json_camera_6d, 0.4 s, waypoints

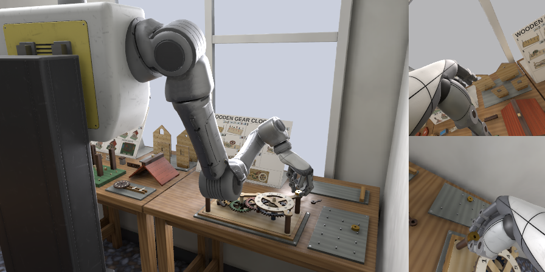R 331 192 1107, 2 95 30, 71 20 -67, 15, tips 16 34 134, 26 64 135, 7 65 135, -11 47 60. L -281 -168 1397, 2 96 29, -33 28 -90, 104, tips 9 10 133, 25 -112 135, 6 -113 135, -11 -113 131. Base. Camera 607, -2 -96 -29
{"right": {"position": [0.331, 0.192, 1.107], "rotation": [0.700, -0.228, 0.677, 0.714, 0.203, -0.670], "gripper": 0.015, "thumb": [0.016, 0.034, 0.134], "index": [0.026, 0.064, 0.135], "middle": [0.007, 0.065, 0.135], "ring": [-0.011, 0.047, 0.060]}, "left": {"position": [-0.281, -0.168, 1.397], "rotation": [0.944, 0.078, -0.320, -0.329, 0.277, -0.903], "gripper": 0.104, "thumb": [0.009, 0.010, 0.133], "index": [0.025, -0.112, 0.135], "middle": [0.006, -0.113, 0.135], "ring": [-0.011, -0.113, 0.131]}, "base": [0.000, 0.000, 0.000]}

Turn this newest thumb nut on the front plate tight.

{"right": {"position": [0.330, 0.190, 1.110], "rotation": [0.983, -0.072, 0.169, 0.183, 0.279, -0.943], "gripper": 0.000, "thumb": [0.017, 0.054, 0.128], "index": [0.024, 0.055, 0.132], "middle": [0.007, 0.058, 0.132], "ring": [-0.011, 0.047, 0.060]}, "left": {"position": [-0.281, -0.168, 1.398], "rotation": [0.944, 0.078, -0.321, -0.329, 0.277, -0.903], "gripper": 0.104, "thumb": [0.009, 0.010, 0.133], "index": [0.025, -0.112, 0.135], "middle": [0.006, -0.113, 0.135], "ring": [-0.011, -0.113, 0.131]}, "base": [0.000, 0.000, 0.000]}
